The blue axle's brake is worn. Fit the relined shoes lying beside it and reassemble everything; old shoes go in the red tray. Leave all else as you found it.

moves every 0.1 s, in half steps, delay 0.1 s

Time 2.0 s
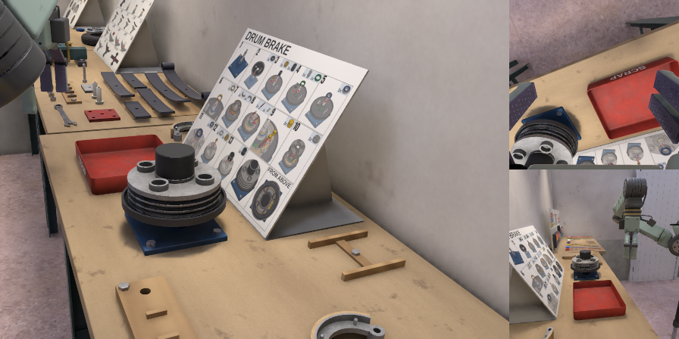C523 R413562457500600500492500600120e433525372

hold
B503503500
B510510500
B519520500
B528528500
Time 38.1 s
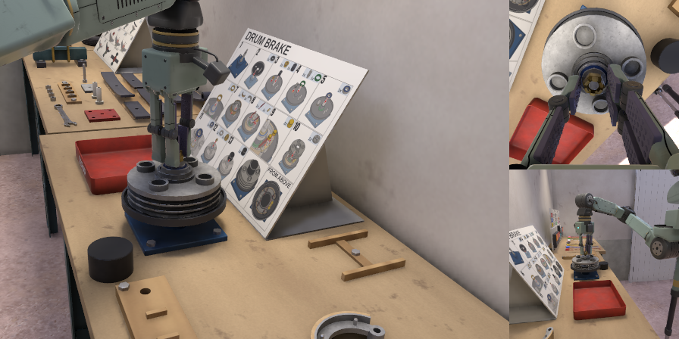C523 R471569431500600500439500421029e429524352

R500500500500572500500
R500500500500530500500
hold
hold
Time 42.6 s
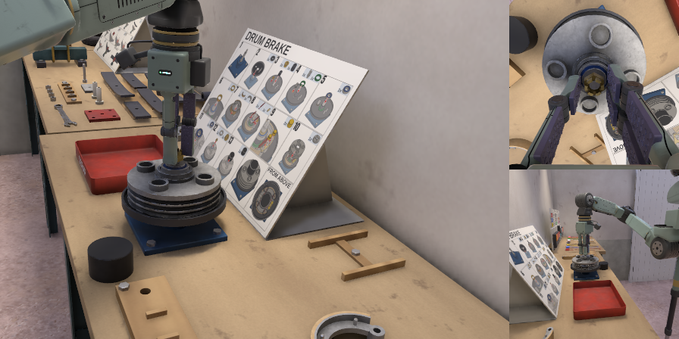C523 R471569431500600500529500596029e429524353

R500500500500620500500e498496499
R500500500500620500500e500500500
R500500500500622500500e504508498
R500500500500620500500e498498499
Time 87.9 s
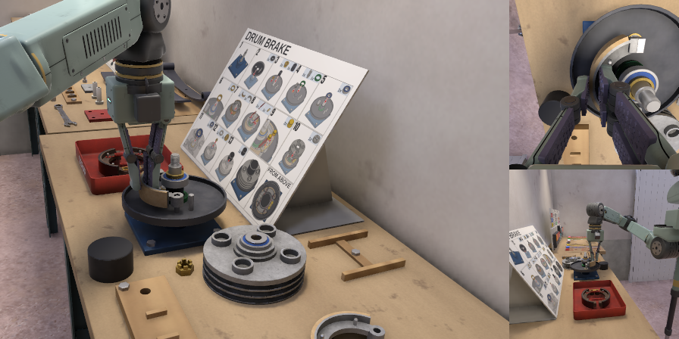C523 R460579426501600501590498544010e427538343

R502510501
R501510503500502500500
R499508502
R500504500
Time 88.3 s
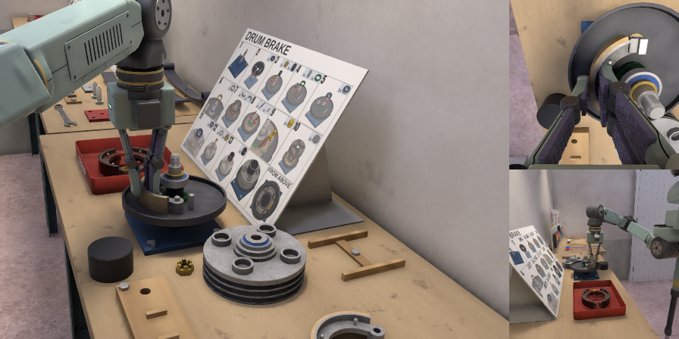C523 R460582426501600501590498543010e427539343

hold
hold
R500500500500500500510
R500500500500500500506
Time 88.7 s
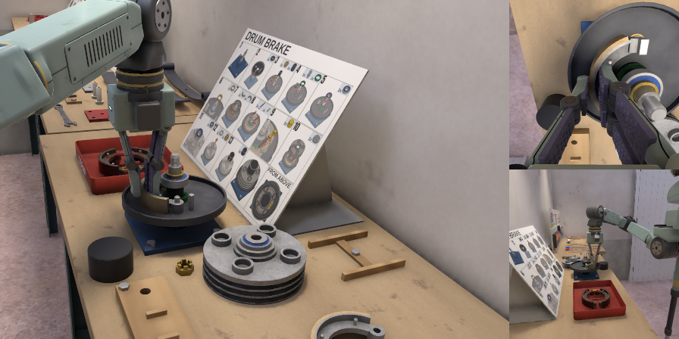C523 R460582426501600501590498543010e427539343

hold
hold
hold
hold
R500476500
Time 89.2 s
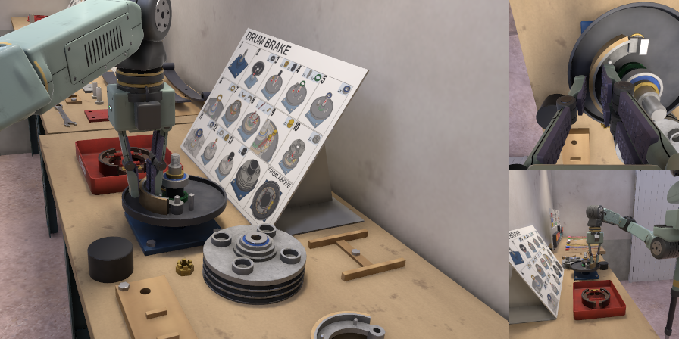C523 R460582426501600501590498543016e427539343

R500450500500500500503
R500426500
R506420494
R533438473e491472504
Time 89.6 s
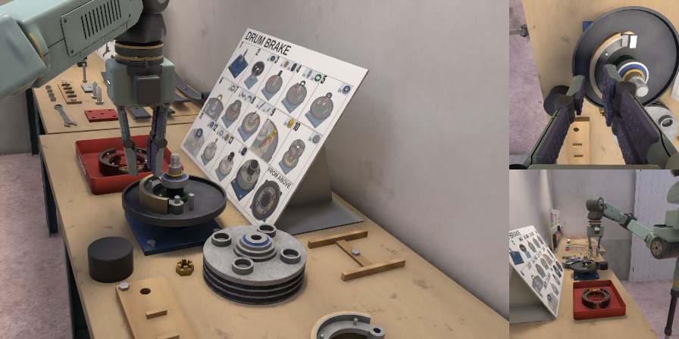C523 R460573426502600501590498543019e427535344

R560470452500504500500e475470494
R579500436500528500500e470472491
R586518429500554500500
R589528428500572500500
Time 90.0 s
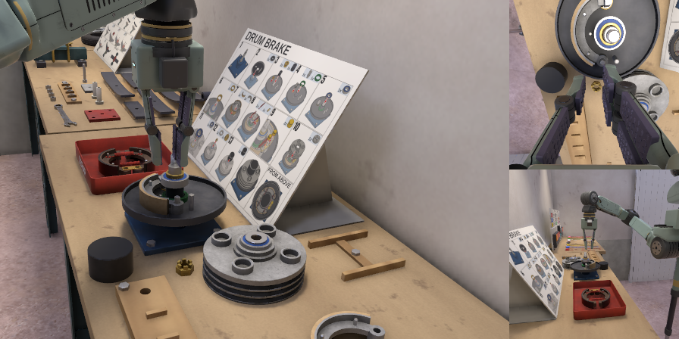C523 R473565416501600501595498532019e423529344

R589530428499580502500
R589530428498582499500e512512503
R588530430498582499500
R586532429500582500500
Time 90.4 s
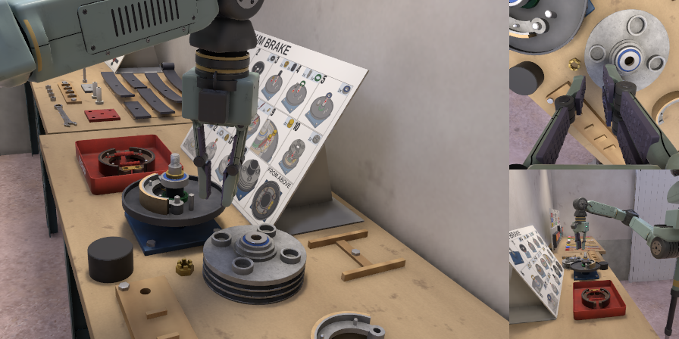C523 R491571401500600500597500477019e423529344

R588530430498582499500
R588534430498580499500
R584536432498570499500
R580546435498544499500
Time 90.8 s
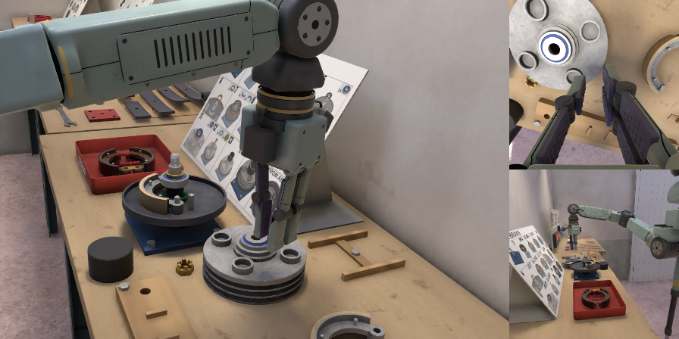C523 R507576389499600500574501432019e428531347

R576554439498518499500
R563554452e531524522
R544542466
R522522483
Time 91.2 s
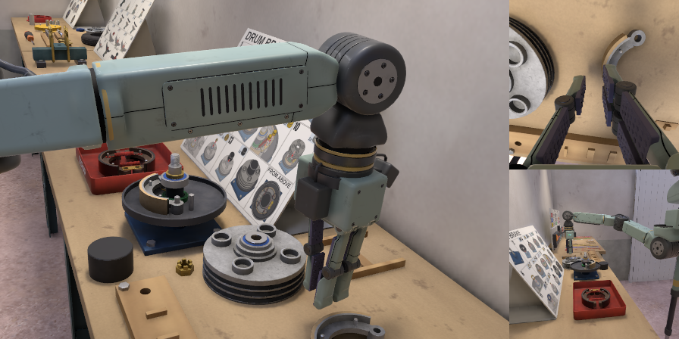C523 R523587376499600500559501419019e436537352

R509512494499500497500
hold
hold
R501514498
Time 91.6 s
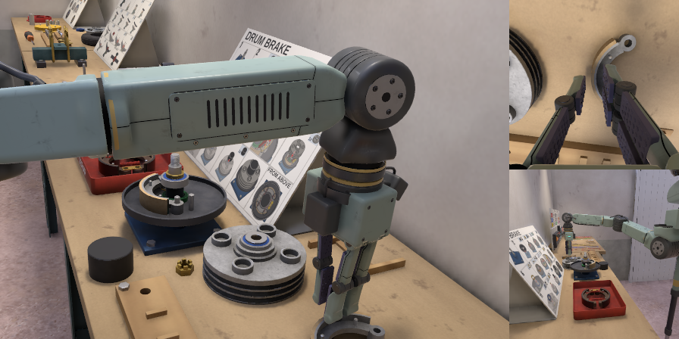C523 R525589374500600500559500419019e438538353

R502530497498502499500
R500530496
R500518500
R500508500
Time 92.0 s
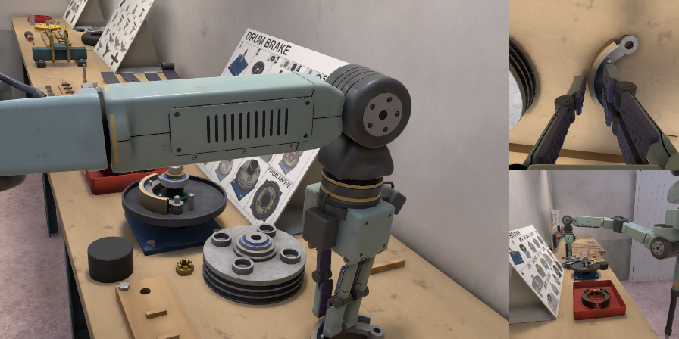C523 R525594373500600499558499419019e438540352

R500504500
hold
R500500500500500500480
hold
R500500500
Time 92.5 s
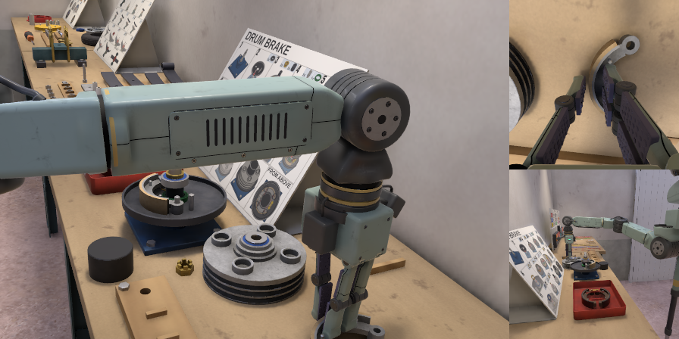C523 R525595374500600499558499419019e438540352

hold
hold
hold
hold
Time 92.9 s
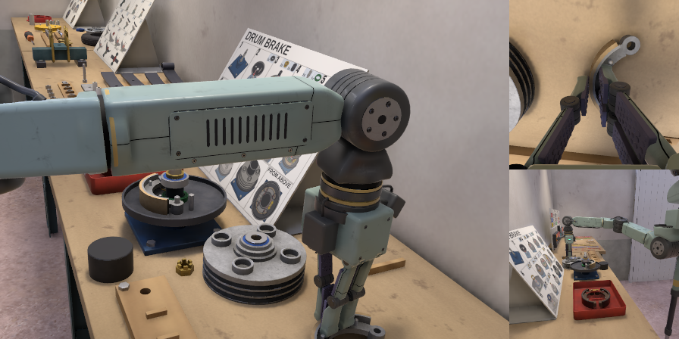C523 R525595374500600499558499419010e438540352

hold
R499474502500514500500
R495446509500532500500
R478422531500564500500
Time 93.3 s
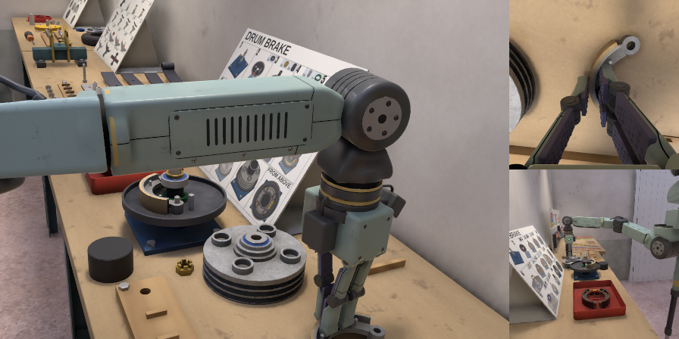C523 R525593374500600500555500417010e437539352

R464418555500594500500
R450426573500608500500
R444438583500612500500
R437448590501614503500
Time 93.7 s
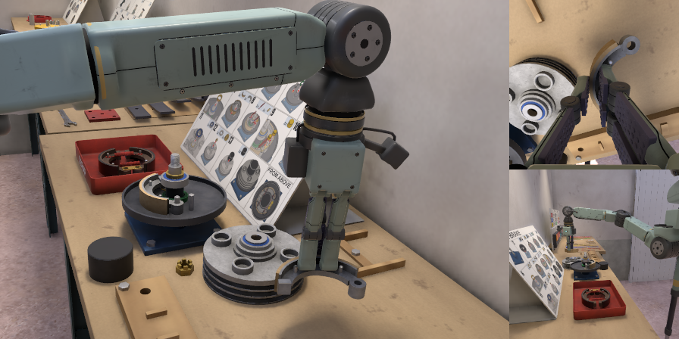C523 R520579381501600499509499400010e434528354

R436456592501612503500
R438462589502608501500e478448520
R440464590502604501500e486468515
R440464590502570501500e504500505
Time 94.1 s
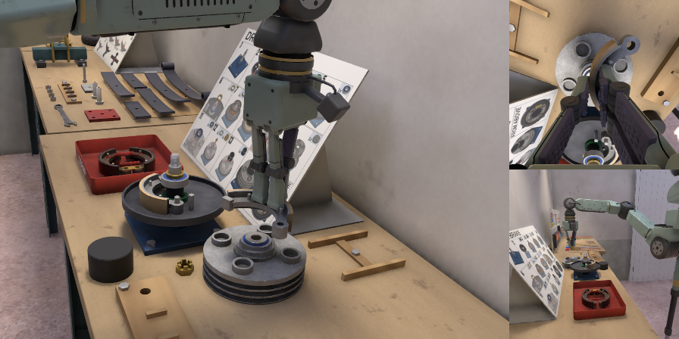C523 R507569400500600499434499425010e428516357

R437462595501534503500e522524502
R437462595e536538506
R438466593e539532517
R444496583e529520518
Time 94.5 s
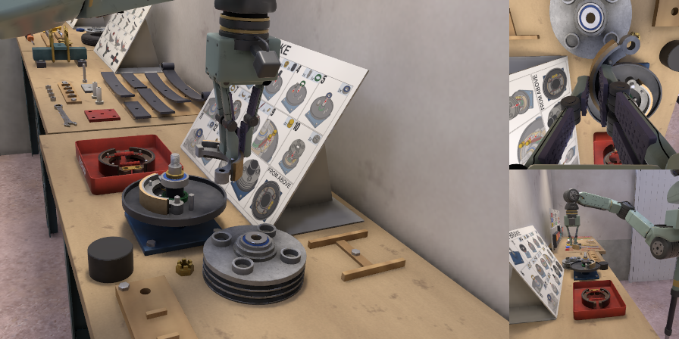C523 R493560421500600499409500458010e431518358

R451536571
R469566547
R485576524
R495560509
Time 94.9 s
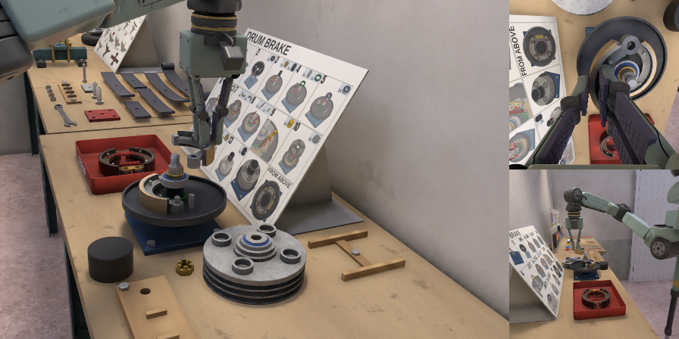C523 R483565435500600499409499458010e436521361

R499534502
hold
R500502500
R500500500
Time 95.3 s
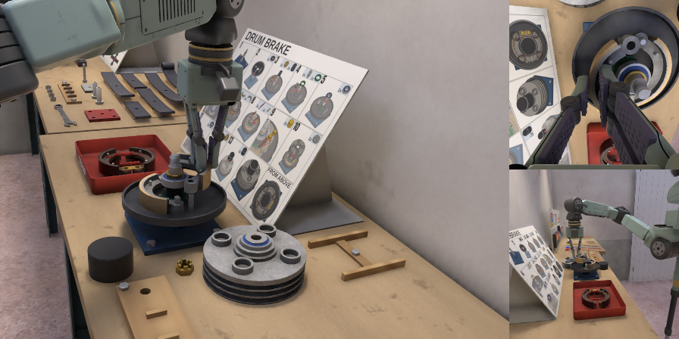C523 R482574436499600499409499458010e437525360

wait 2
R500502500500498500500
R502506501
R502510501500498500500
R500510500
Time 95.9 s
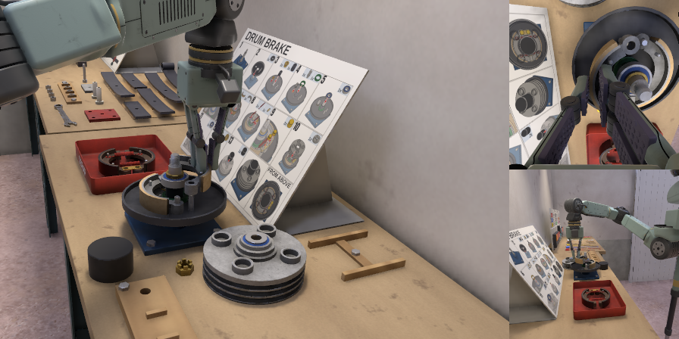C523 R482575436499600500410499457010e437525360

R500510500
R500508500
R500510500
R500510500
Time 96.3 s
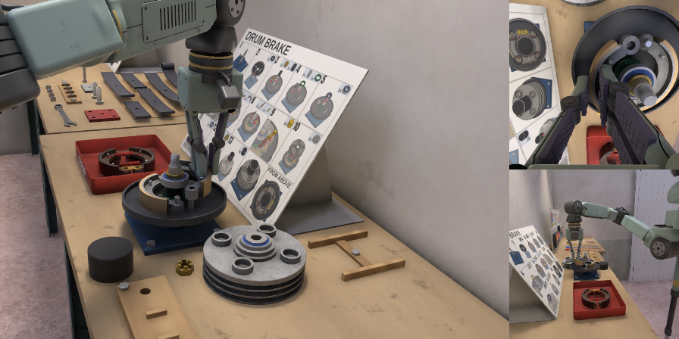C523 R482577436499600500410499457010e437526359

R500510500
R500510500
R500510500
R500510500
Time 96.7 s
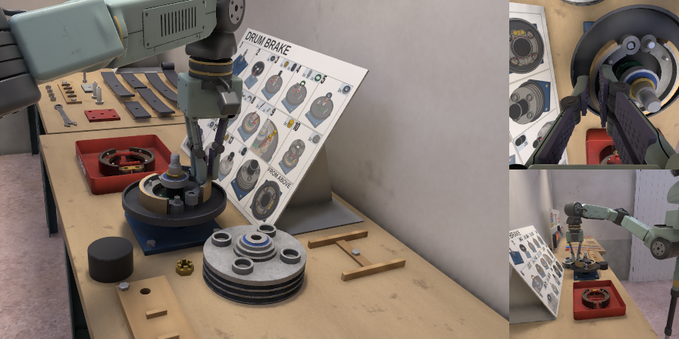C523 R482579436499600499410499457010e438527359

R500508500501498498500
R498508499
R498508499501498498500
R498508499
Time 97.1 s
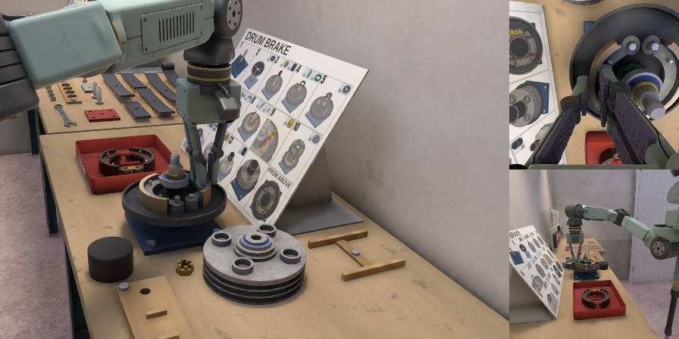C523 R482581436500600500410500456010e437528358

R500506500
hold
hold
R500502500500500500510
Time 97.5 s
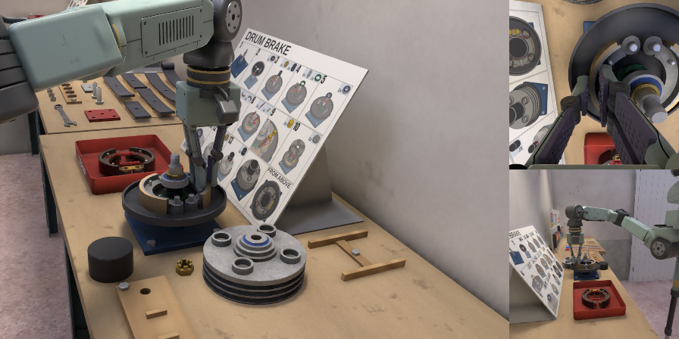C523 R482582436500600500410500456010e438528358

R500502500500500500507
hold
hold
hold
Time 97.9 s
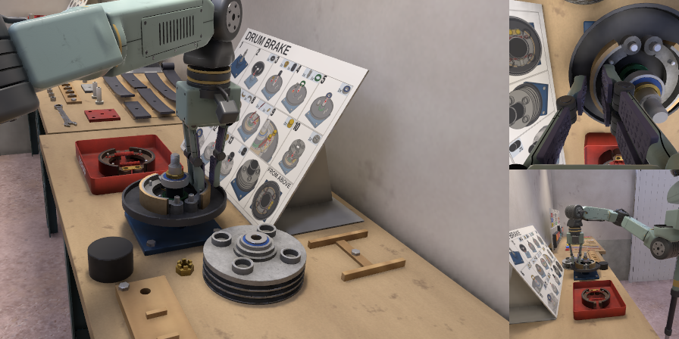C523 R482582436500600500410500456017e438528358

hold
R497476501
R497448501500496500497
R498430503501480498500e497484508
R495436509501458498500
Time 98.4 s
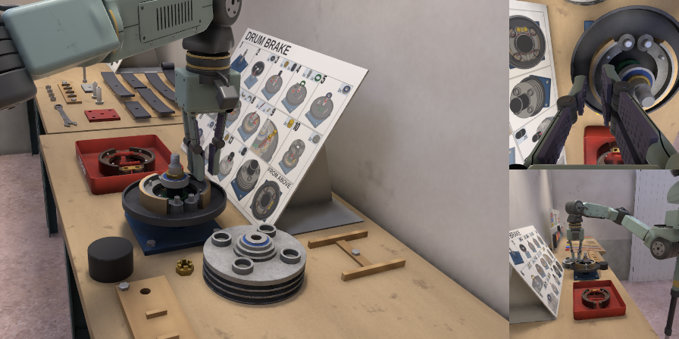C523 R482577436500600500411500455016e437526359

R482458522503426499500
R469482535504398498500
R462500542504382498500
R462508542504384498500
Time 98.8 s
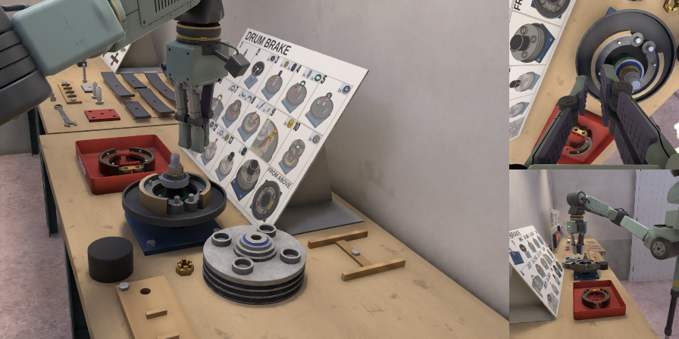C523 R477567442501600503452503412014e439528360

R462512542506384499500e522526514
R462516542506382501500e523524516
R462516542506382501500e518508520
R462516542505380503500e523514528
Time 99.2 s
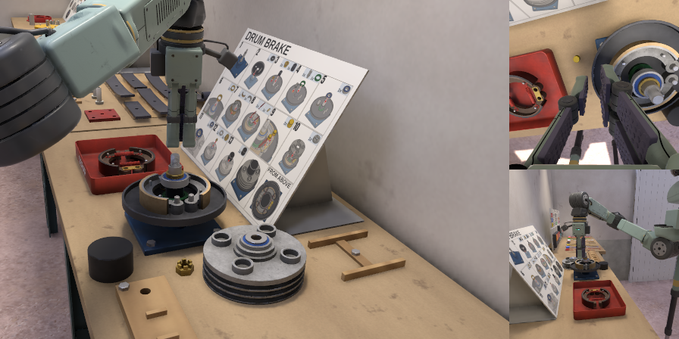C523 R470570449499600506523506403014e444534363

R462516542505380503500e521504531
R462516542504384505500e527510540
R460514541502382504500e522494544
R461516540501382506500e523496550
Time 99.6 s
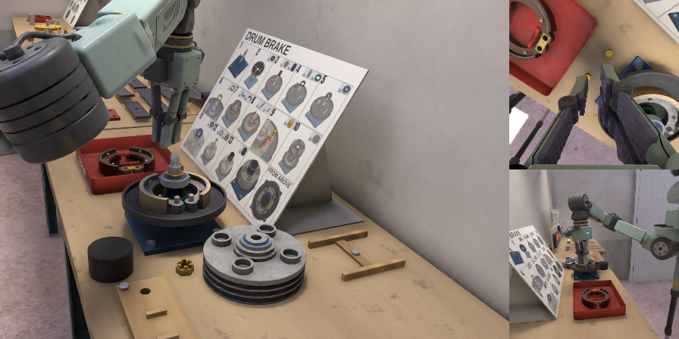C523 R461573459490599504593510463014e449536370

R461516540501382506500e520488555
R462516542500380507500e524496560
R464514539500384504500e519490564
R464516539498384503500e522500568
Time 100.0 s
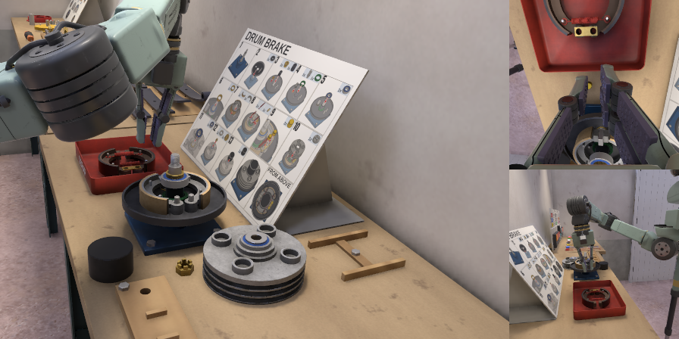C523 R453577468487599493588514546014e454534382

R464518539496384502500e515488568
R463520541495380504500e513492569
R467524538494380501500e507486561
R469530535497384501500e507496554
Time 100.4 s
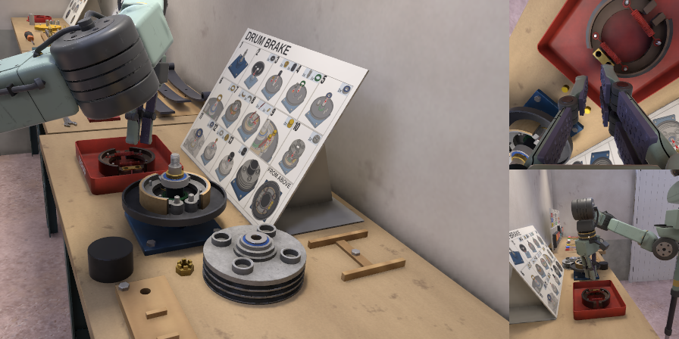C523 R446581476496598482524518595014e457532396

R480538525497400501500e508510540
R489540514497424501500
R496528507498458499500
R499510502500484500500
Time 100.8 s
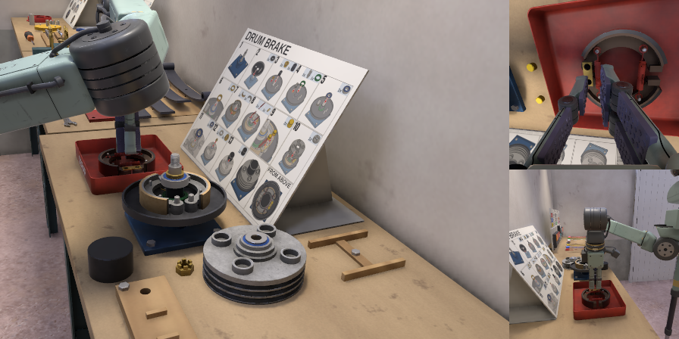C523 R442588480508598481462521590014e459534404

hold
hold
R500514500
R501528498501500498500
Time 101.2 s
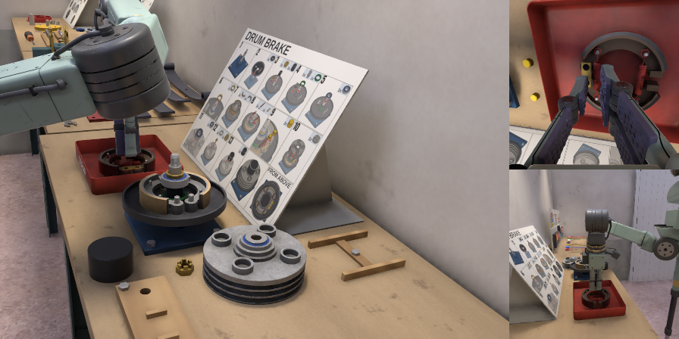C523 R442589480508598481459520589014e459535405

R501528498
R500516500
hold
R500502500
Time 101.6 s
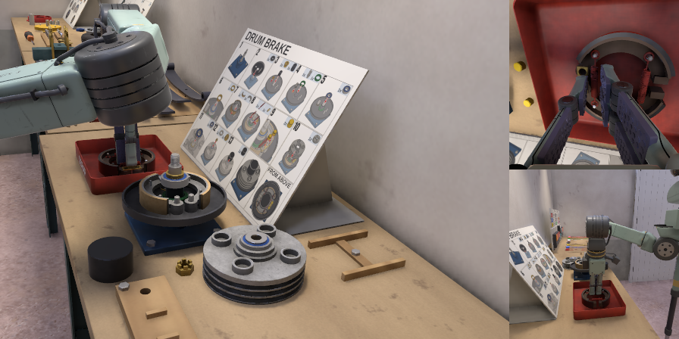C523 R442593480509598481459521589014e460537404

hold
R500500500500500500494
hold
hold
hold
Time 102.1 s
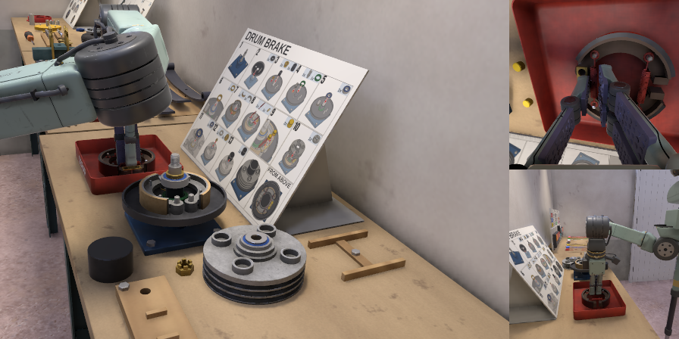C523 R442594480509598482459520589010e460537404

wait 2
R500490500
R499478497
R500456493
R501438484500504500500
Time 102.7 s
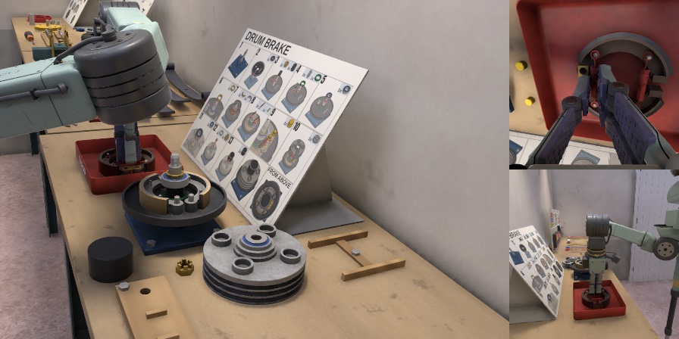C523 R442591480509598482459520589008e459536404

R500444455506528501500
R499464422511554505500
R499484403518580504500
R498494400522598502500
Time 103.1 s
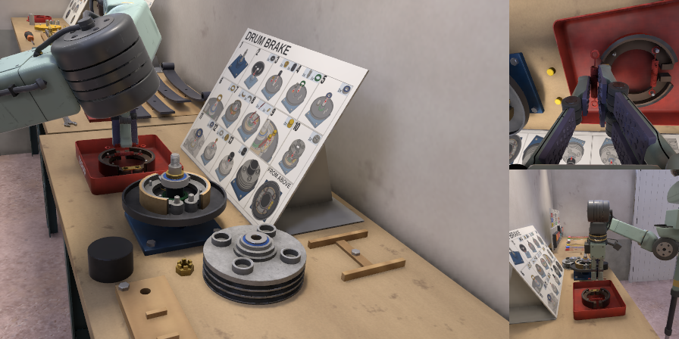C523 R442581471505599484476516596008e456532393

R498508405522592499500
R499520407517574499500
R499544436508542498500
R501564468
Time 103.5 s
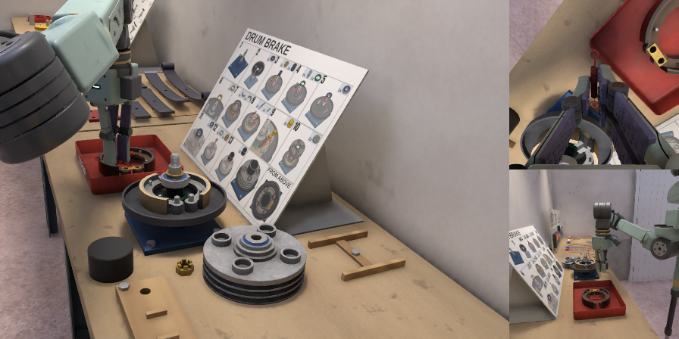C523 R442582451500600499537501593008e444535362

R501572491
R499560497
R498542499500500500500
R500522500
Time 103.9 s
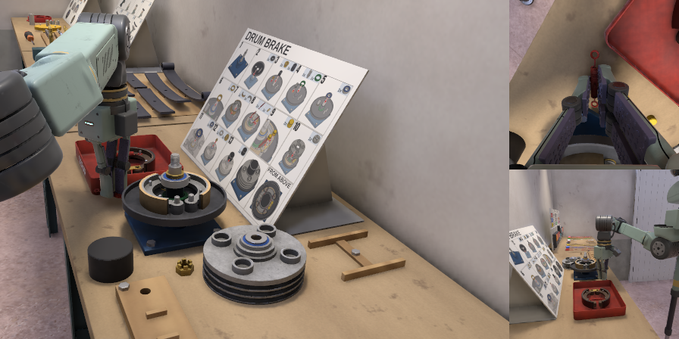C523 R442595447500600500544500590008e442541357

hold
hold
R500500500
hold
R500500500500500500506
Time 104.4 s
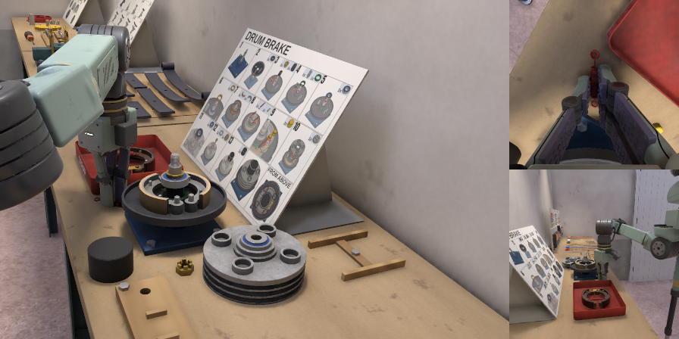C523 R442598447500600500544500590008e442543357

hold
hold
hold
hold
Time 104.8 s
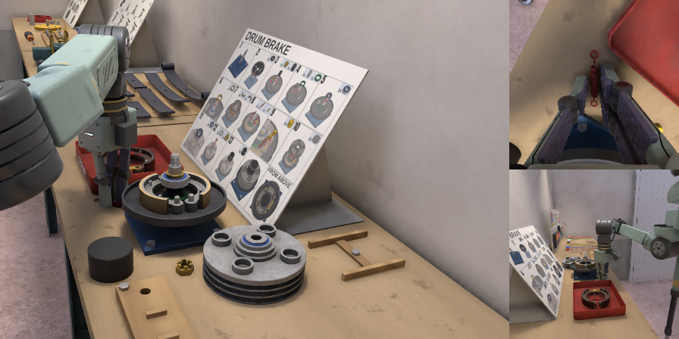C523 R442598447500600500544500590014e442543357

hold
R500476500
R500450500500502500507
R500432500500512500500
R501432506500528500500
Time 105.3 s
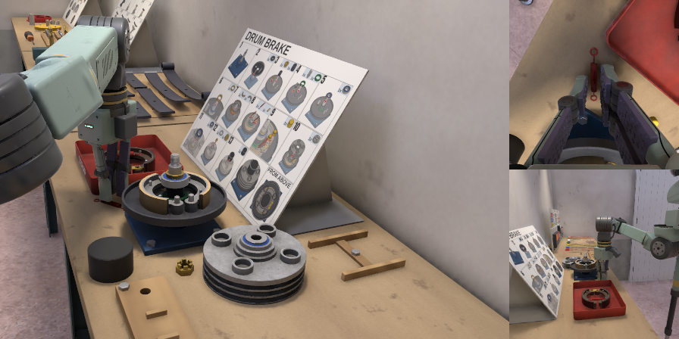C523 R442593447500600500544500590015e442540357

R501444524503560499500
R501464543504592498500e502444534
R503482556502610497500e524468552
R505492557502610497500e534488559
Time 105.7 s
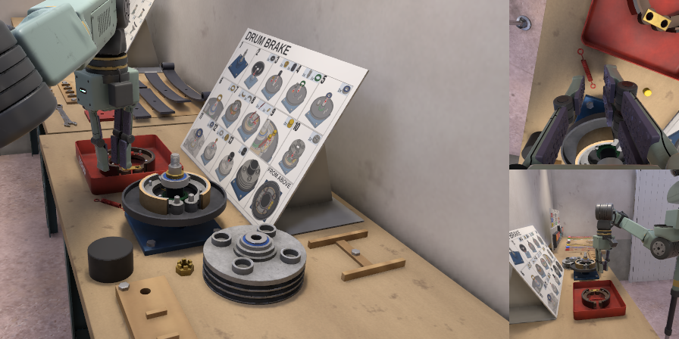C523 R442582452502600501576498565021e440530361

R504498559501610494500e534488566
R504500559501610494500e534490570
R504504559499612494500e535496576
R505508557499612494500e533498577
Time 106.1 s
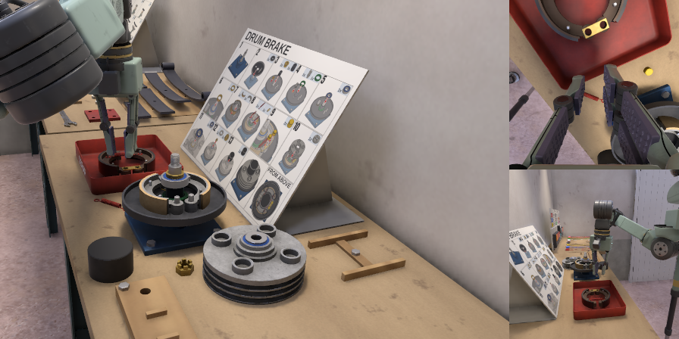C523 R443581464506600499599494491021e448527375

R502516558499612494500e530504577
R502522550499606494500e519496568
R502536532498582496500e515508547
R500540514498554499500e518526525
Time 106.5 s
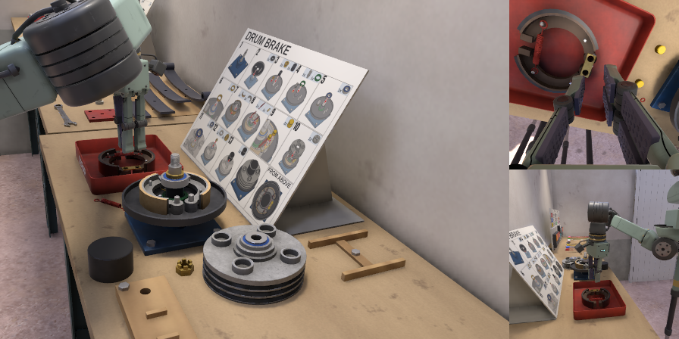C523 R443584475506600492564491424021e454527391

R500530504500524500500e514528508
R500512500501508498500e506514501
hold
hold
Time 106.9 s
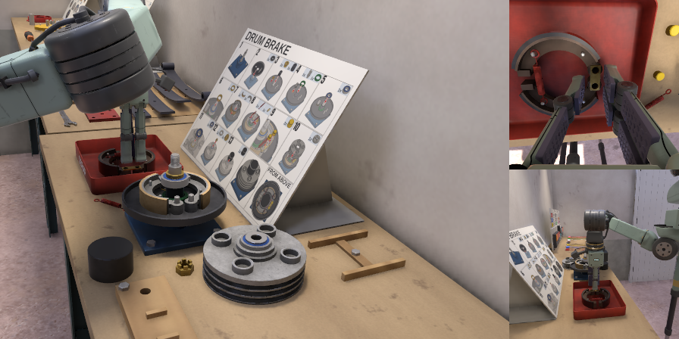C523 R444590477504599490543489410021e456530394

R500514500500500500500
R498528499500502500500
R498526499
R500516500
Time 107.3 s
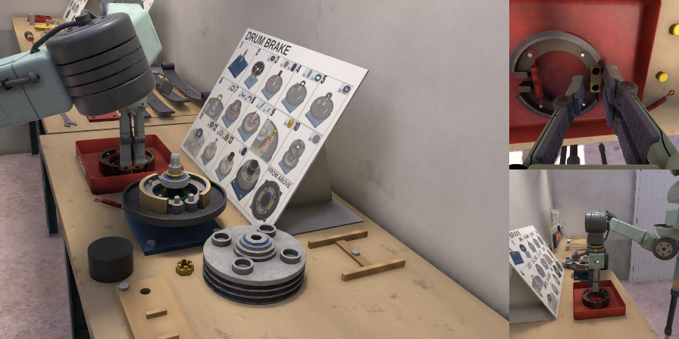C523 R443592477505599490542489410021e456532394

R500506500
hold
R500504500502500501490
hold
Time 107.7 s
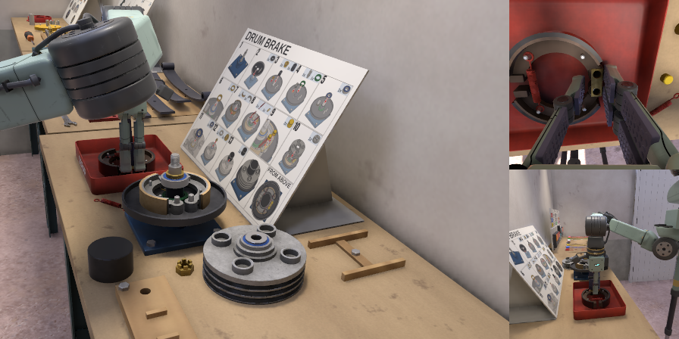C523 R443594477505599490542489410021e457532394

hold
hold
hold
R500504500500500500500
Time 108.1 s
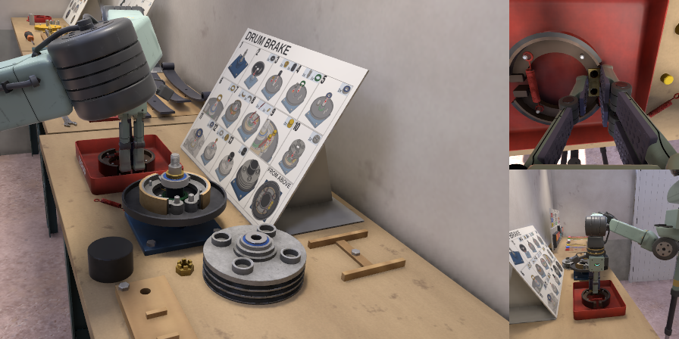C523 R443594477505599491542490410013e457532394

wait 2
R500496500
R500486500
R501460498
R504438493
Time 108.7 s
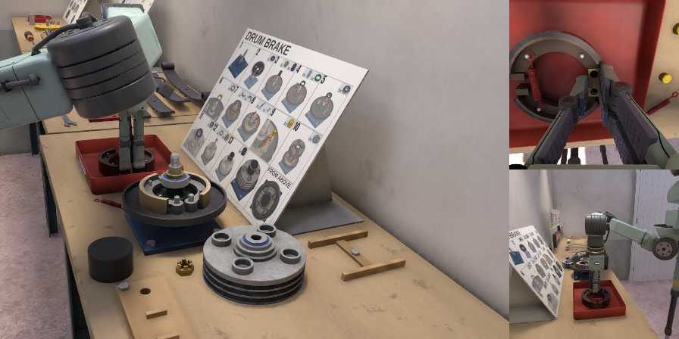C523 R443593477505599491542490410013e456532394

R519428469502500501500
R535432439503498502500
R548442419503498502500
R552452412503498502500e471516414
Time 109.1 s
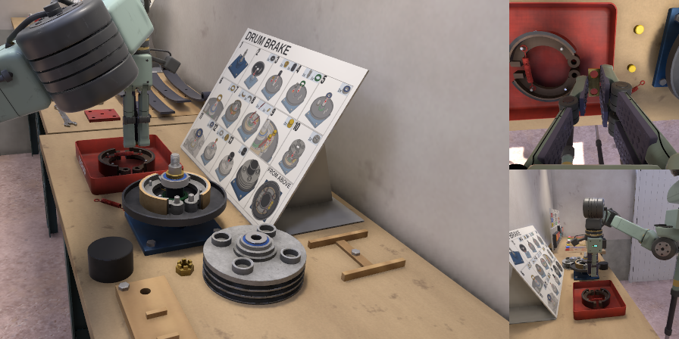C523 R447579471504600492543491410013e453528386

R552458412503498502500
R553460410503498502500
R552460408503498502500e454498427
R553460406e446484431
